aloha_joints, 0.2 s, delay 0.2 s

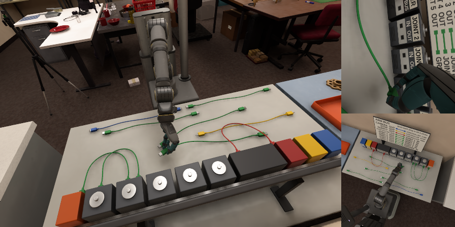R joints 5 9 -3 112 -6 13 -36, 545 -83 59, 19 -46 -87, 92 40 0, 6, tips 13 25 104, 13 50 106, 5 37 57. Torso joints 389. Base. Camera 877 -87 611, -68 8 -72, 21 97 -9
[0.087, 0.165, -0.053, 1.955, -0.113, 0.221, -0.622, 0.07, 0.013, 0.025, 0.104, 0.013, 0.050, 0.106, 0.005, 0.037, 0.057, 0.389, 0.000, 0.000, 0.000]

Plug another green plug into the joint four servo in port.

[0.624, 0.187, 0.411, 1.854, 0.606, 0.426, -1.675, 0.00, 0.014, 0.036, 0.101, 0.015, 0.039, 0.102, 0.005, 0.037, 0.054, 0.389, 0.000, 0.000, 0.000]
